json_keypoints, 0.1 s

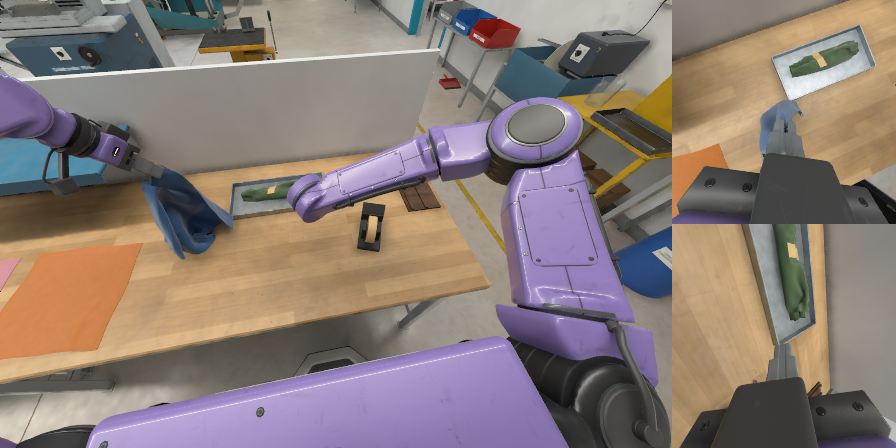R 555 -15 138, 67 0 -74, 74 0 67, 0. L 579 327 275, 37 -25 -89, -53 -85 1, 3. Base. Head -10 55. Camera 121 -12 623, 56 -10 -82, -17 -98 0
{"right": {"points": [474.4, -15.3, 227.1, 547.8, -15.0, 131.6, 562.6, -15.0, 145.1]}, "left": {"points": [534.1, 356.8, 382.8, 572.9, 317.7, 275.6, 584.9, 337.2, 275.3]}, "base": [0.0, 0.0, 0.000], "head": [-0.173, 0.960]}

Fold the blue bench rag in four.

{"right": {"points": [474.4, -15.1, 226.7, 547.7, -14.9, 131.2, 562.6, -14.9, 144.8]}, "left": {"points": [518.6, 346.5, 412.3, 552.4, 294.5, 308.8, 569.3, 313.4, 308.0]}, "base": [-0.2, 0.0, 0.000]}
